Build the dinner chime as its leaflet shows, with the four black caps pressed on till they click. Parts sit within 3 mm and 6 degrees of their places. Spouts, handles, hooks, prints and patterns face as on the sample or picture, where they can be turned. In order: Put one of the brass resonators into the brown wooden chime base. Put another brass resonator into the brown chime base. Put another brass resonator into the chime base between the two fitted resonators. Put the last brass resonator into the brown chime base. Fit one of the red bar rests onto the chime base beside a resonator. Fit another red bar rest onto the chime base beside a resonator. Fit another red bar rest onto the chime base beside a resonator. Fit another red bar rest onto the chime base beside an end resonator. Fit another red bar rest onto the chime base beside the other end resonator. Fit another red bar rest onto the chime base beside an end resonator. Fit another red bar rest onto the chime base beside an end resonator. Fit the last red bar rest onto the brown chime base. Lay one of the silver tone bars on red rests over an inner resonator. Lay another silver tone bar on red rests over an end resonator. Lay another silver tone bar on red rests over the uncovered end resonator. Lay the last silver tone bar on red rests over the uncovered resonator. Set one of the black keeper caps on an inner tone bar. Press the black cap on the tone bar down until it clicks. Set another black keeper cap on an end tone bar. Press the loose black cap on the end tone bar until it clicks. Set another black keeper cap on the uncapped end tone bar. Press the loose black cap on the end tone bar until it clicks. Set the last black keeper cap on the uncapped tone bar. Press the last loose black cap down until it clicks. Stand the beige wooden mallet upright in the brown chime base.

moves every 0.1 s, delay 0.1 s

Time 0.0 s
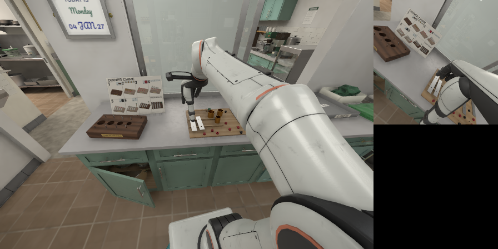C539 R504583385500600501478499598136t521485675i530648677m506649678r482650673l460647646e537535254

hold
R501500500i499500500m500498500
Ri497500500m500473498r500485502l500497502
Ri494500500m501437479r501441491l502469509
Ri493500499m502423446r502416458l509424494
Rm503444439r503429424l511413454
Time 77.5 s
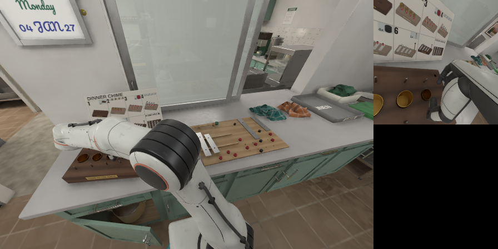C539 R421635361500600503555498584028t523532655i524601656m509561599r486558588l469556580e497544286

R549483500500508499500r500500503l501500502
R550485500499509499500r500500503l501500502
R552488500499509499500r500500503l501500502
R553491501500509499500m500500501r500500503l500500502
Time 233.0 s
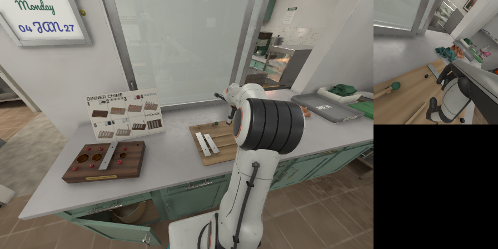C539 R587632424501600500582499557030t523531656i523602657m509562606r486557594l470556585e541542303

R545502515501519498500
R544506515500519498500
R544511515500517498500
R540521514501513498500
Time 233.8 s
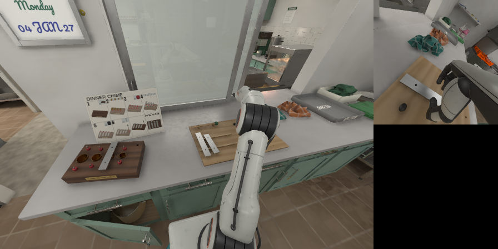C539 R618648434502600500597498525030t523531656i523602657m509562606r486557594l470556585e553559326

R500510500
R499503499500500499500
R499500499
hold
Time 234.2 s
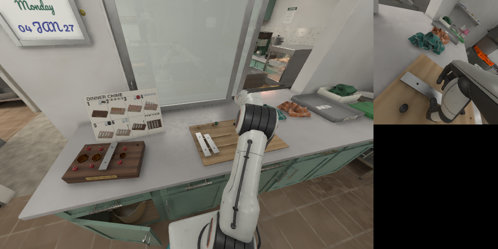C539 R618651434503600500597497525030t523531656i523602657m509562606r486557594l470556585e553559327

R499499499
hold
hold
R498499499
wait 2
R499498499
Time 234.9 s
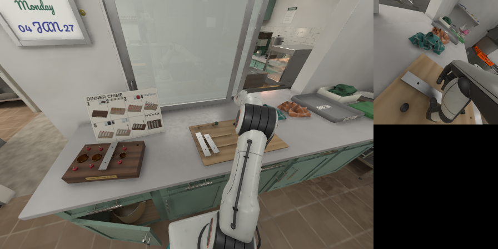C539 R617651434503600501597497525030t523531656i523602657m509562606r486557594l470556585e553559327

hold
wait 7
R500501498
R500503498
R500507499
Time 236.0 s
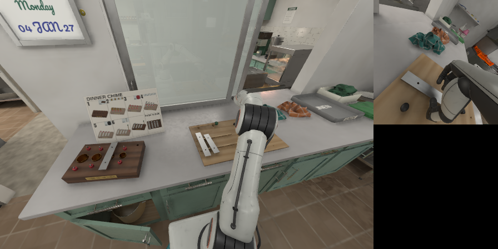C539 R617652434503600501597497525030t523531656i523602657m509562606r486557594l470556585e553559327

R500509499
R499511499500501500500
R499511499
R499508499
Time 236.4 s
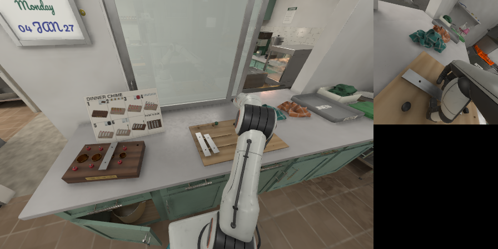C539 R617657434503600500597497524030t523531656i523602657m509562606r486557594l470556585e554561328

R500504498
R500503498
hold
Ri499500501
Rt500501501
Rt501503500i500497500
Rt501505500i501495500
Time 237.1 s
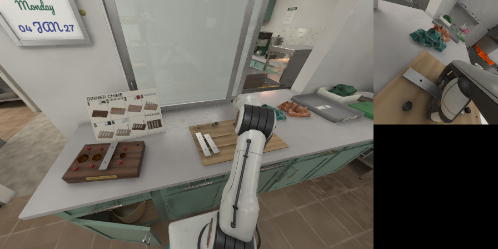C539 R618657435503600501597497524029t523531655i523601657m509562606r486557594l470556585e554561329

hold
Rt501505500i501495500
Rt501505500i501495500
Ri500495500
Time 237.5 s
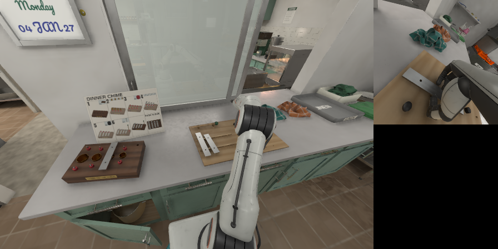C539 R618658435503600501597497524020t524537655i524595656m509562606r486557594l470556585e554561329

Ri500496500
Rt500501499i500497499m500500499
Rt501510496i502489496m500500496r500501497l500500497
Rt502519492i504481491m500499495r500500496l501500496
Rt502521492i504480491m500500495r500500496
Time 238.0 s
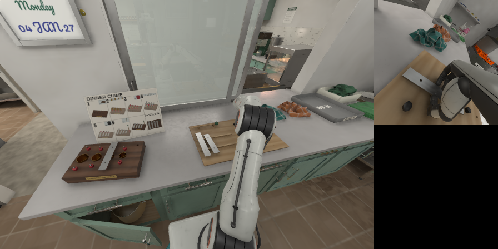C539 R618658435503600501597497524017t524539654i525592655m509562603r486557592l470556583e554561329

Rt502523491i503478490m500500495r500500496l501501496
Ri503478490m500500496r500500496
Rm500500496r500501496l501501497
Rm500500496r500501496l500501497
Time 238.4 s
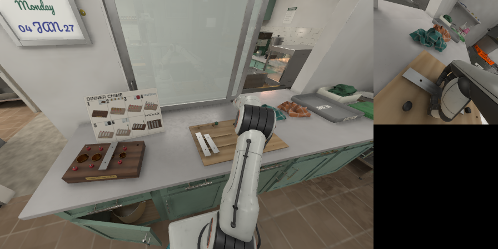C539 R618658435503600501597497524016t524539654i524592656m509562597r486557587l470557579e554561329

R499501498m500500496r500501496l500501497
R499498498m500500496r499501496l500501497
R499494498m500501496r499501496l500501497
R500490499
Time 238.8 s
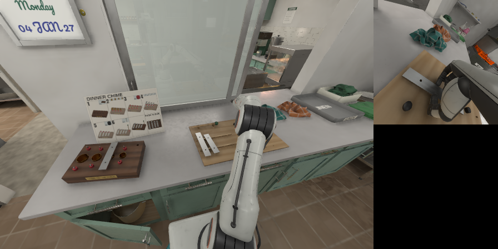C539 R617658434502600500597498524016t524539655i524592656m509562592r486558582l470558575e554561328

R500487499m500502498r500502498l500501498
R499486499
R496485498
R484483495t503524490r499502499
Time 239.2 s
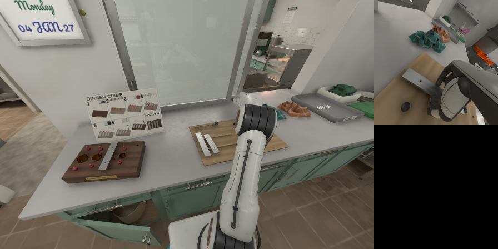C539 R617653434503600500597497524017t524539655i524592656m509564589r486560580l469559572e553559327

R471481491
R460479487500496500500
R456478485500492500500
R455478485500488500500
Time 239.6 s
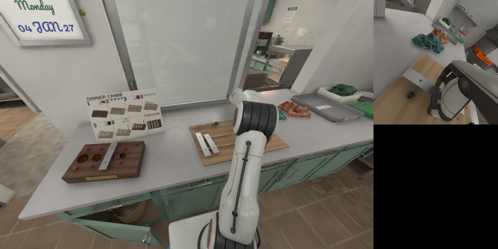C539 R604645430503600501596497528017t524539655i524592656m509564589r485561579l469560572e546550318

R454479485499484500500
R453479485499482501500
R454479485499482501500
R454479485499481501500
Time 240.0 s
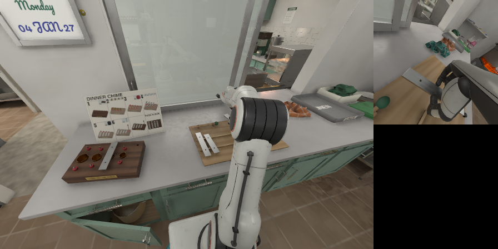C539 R584636424503600502587496550017t524539655i524592656m509564589r485561579l469560572e539541303

R453480485500481501500
R453481485500482501500
R453483484499482501500
R451485484499481501500
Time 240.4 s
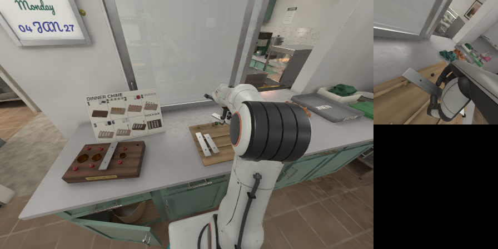C539 R563628418504600502569496572017t524539655i524592656m509564589r485561579l469560572e535536288

R452487485499482502500
R451490485499481502500
R451492485500481501500
R451494484500482501500
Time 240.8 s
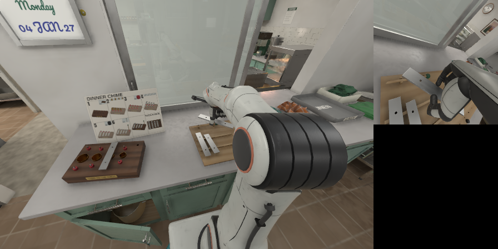C539 R542624411503600502547496588017t525539655i524592656m509564589r485561579l469560572e533535277

R450496484499482502500
R451498484499482502500
R450498485500481501500
R450499485500481501500
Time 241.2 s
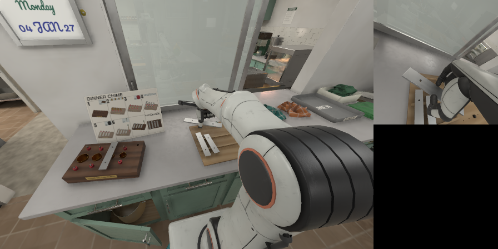C539 R520623404503600503521497598017t525539655i524592656m509564589r485561579l469560572e534534270

R451499485499481502500
R451499484499482502500
R451499485499482502500
R451499485499482502500
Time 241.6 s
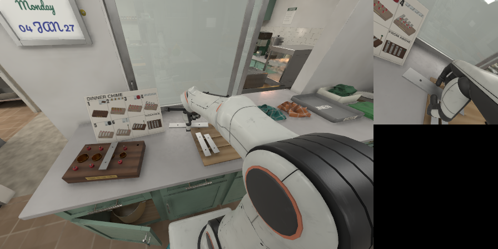C539 R498623397502600503493497600017t525539655i524592656m509564589r485561579l469560572e534534267

R451499485500482502500
R451499485500482502500
R449499484499481501500
R450499485499481501500
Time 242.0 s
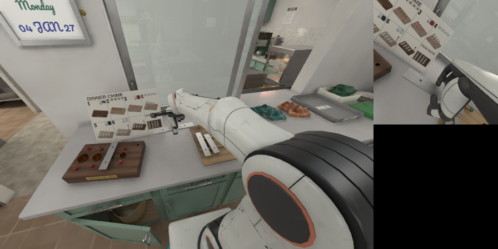C539 R476623390501600503466498594017t525539655i524592656m509564589r485561579l469560572e534534269

R451499485499482502500t501523489
R451498485500482502500
R450498485500482502500
R451499485499482502500
